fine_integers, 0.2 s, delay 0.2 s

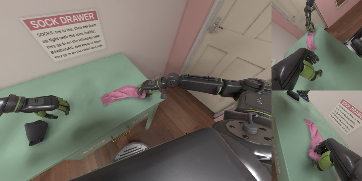R 424 -192 204, 11 14 -98, 61 78 17, 28, tips 15 26 124, 21 69 125, 4 68 125, -13 69 122, -28 71 109. L 378 274 296, 1 0 -100, -19 98 -1, 31, tips 15 -24 124, 21 -70 125, 4 -70 125, -12 -70 122, -28 -73 109. Base. Head -18 52. Camera 93 -23 722, 58 -19 -79, -31 -95 0
42442,-19228,20408,10002,29073,2563,2762,1499,2577,12398,2080,6869,12520,413,6808,12510,-1255,6872,12172,-2771,7114,10933,37771,27365,29635,-3056,31174,-73,3141,1504,-2350,12426,2119,-7021,12550,408,-6962,12535,-1243,-7022,12167,-2777,-7254,10937,0,0,0,-3129,9091

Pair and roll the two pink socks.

42550,-19081,20308,9995,29073,2566,2733,1515,2569,12397,2076,6794,12519,411,6805,12514,-1260,6957,12178,-2765,7101,10932,37765,27352,29639,-3057,31170,-73,3150,1516,-2335,12427,2116,-7026,12548,406,-6955,12537,-1241,-7027,12164,-2772,-7272,10938,-4,11,2,-3124,9089
